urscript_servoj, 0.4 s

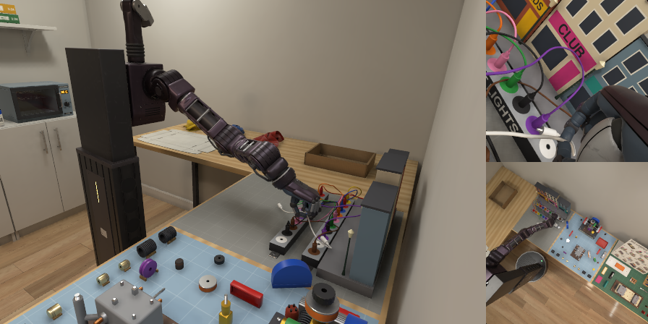R joints 17 54 121 64 -4 -75 -62, 26 -766 86, -1 -17 -99, 43 -89 15, 0, tips 15 32 90, 17 42 91, 6 38 53, -8 35 47, -18 35 43. Torso joints 664. Base. Camera -612 -1045 490, 74 58 -35, 63 -78 3
servoj([0.2993, 0.9439, 2.1077, 1.1085, -0.0780, -1.3082, -1.0830])
rq_move(255)
set_thumb([0.015, 0.032, 0.090])
set_index([0.017, 0.042, 0.091])
set_middle([0.006, 0.038, 0.053])
set_ring([-0.008, 0.035, 0.047])
set_little([-0.018, 0.035, 0.043])
set_torso([0.664])
set_base([0.000, 0.000, 0.0000])

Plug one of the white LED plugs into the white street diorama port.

servoj([0.4820, 1.0087, 2.1161, 1.2321, -0.1595, -1.4110, -1.1743])
set_thumb([0.016, 0.040, 0.086])
set_index([0.018, 0.033, 0.085])
